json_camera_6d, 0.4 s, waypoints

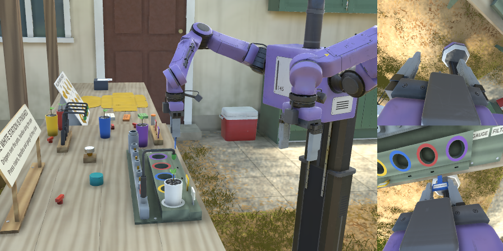R -50 24 1567, 0 96 29, -18 -29 94, 39. L 290 65 1111, -3 96 28, -51 -25 82, 94. Base. Camera 626, 2 -96 -28
{"right": {"position": [-0.050, 0.024, 1.567], "rotation": [-0.984, 0.050, -0.171, -0.178, -0.290, 0.940], "gripper": 0.039}, "left": {"position": [0.290, 0.065, 1.111], "rotation": [-0.859, 0.122, -0.497, -0.512, -0.253, 0.821], "gripper": 0.094}, "base": [0.000, 0.000, 0.000]}

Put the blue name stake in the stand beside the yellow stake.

{"right": {"position": [-0.022, 0.085, 1.461], "rotation": [-0.984, 0.052, -0.171, -0.178, -0.279, 0.944], "gripper": 0.034}, "left": {"position": [0.290, 0.065, 1.111], "rotation": [-0.859, 0.123, -0.498, -0.512, -0.254, 0.820], "gripper": 0.094}, "base": [0.000, 0.000, 0.000]}
